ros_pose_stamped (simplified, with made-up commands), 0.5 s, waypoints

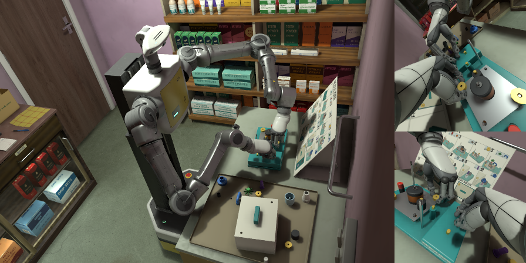R 545 -36 62, 4 29 -95, 97 24 11, 5, tips 17 40 135, 26 61 136, 7 61 135, -11 43 71. L 574 74 49, 0 1 -100, 8 100 1, 20, tips 16 -33 133, 25 -69 134, 6 -69 134, -10 -44 66. Base. Camera 832 -1060 1168, -39 65 -65, 91 37 -18
right_pose: {position: {x: 0.5446, y: -0.0356, z: 0.0624}, orientation: {x: -0.604, y: -0.783, z: -0.130, w: 0.076}}
right_gripper: {position: 0.0048}
right_thumb: {thumb_x: 0.0168, thumb_y: 0.0403, thumb_z: 0.1346}
right_index: {index_x: 0.0260, index_y: 0.0612, index_z: 0.1356}
right_middle: {middle_x: 0.0068, middle_y: 0.0614, middle_z: 0.1353}
right_ring: {ring_x: -0.0107, ring_y: 0.0431, ring_z: 0.0713}
left_pose: {position: {x: 0.5740, y: 0.0743, z: 0.0488}, orientation: {x: -0.040, y: -0.999, z: -0.004, w: 0.002}}
left_gripper: {position: 0.0199}
left_thumb: {thumb_x: 0.0158, thumb_y: -0.0332, thumb_z: 0.1332}
left_index: {index_x: 0.0251, index_y: -0.0693, index_z: 0.1344}
left_middle: {middle_x: 0.0063, middle_y: -0.0693, middle_z: 0.1339}
left_ring: {ring_x: -0.0105, ring_y: -0.0441, ring_z: 0.0658}
base: {forward: 0.0000, left: 0.0000, turn_left: 0.000}

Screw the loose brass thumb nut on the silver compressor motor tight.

right_pose: {position: {x: 0.5430, y: -0.0359, z: 0.0453}, orientation: {x: -0.606, y: -0.782, z: -0.116, w: 0.090}}
right_gripper: {position: 0.0147}
right_thumb: {thumb_x: 0.0158, thumb_y: 0.0364, thumb_z: 0.1347}
right_index: {index_x: 0.0260, index_y: 0.0614, index_z: 0.1356}
right_middle: {middle_x: 0.0068, middle_y: 0.0740, middle_z: 0.1421}
right_ring: {ring_x: -0.0107, ring_y: 0.0431, ring_z: 0.0707}
left_pose: {position: {x: 0.5727, y: 0.0735, z: 0.0483}, orientation: {x: 0.127, y: -0.992, z: 0.003, w: 0.002}}
left_gripper: {position: 0.0030}
left_thumb: {thumb_x: 0.0163, thumb_y: -0.0419, thumb_z: 0.1311}
left_index: {index_x: 0.0252, index_y: -0.0666, index_z: 0.1340}
left_middle: {middle_x: 0.0064, middle_y: -0.0666, middle_z: 0.1335}
left_ring: {ring_x: -0.0104, ring_y: -0.0434, ring_z: 0.0676}
base: {forward: -0.0001, left: 0.0000, turn_left: 0.000}
